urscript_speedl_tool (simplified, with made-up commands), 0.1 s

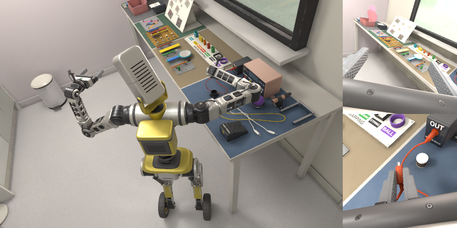R 135 1040 1303, 19 65 73, 97 0 -25, 13. L -604 765 1129, 34 7 94, 94 -2 -34, 110. Base. Camera 1153, -13 73 67, 98 18 0

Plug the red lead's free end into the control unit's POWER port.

right: speedl(in_tool([0.003, 0.123, 0.017, -0.52, 0.00, 0.46]), a=5)
right: rq_move(254)
left: speedl(in_tool([0.000, 0.000, 0.000, 0.00, 0.00, 0.00]), a=5)
left: rq_move(0)
set_base([0.000, 0.000, 0.00])
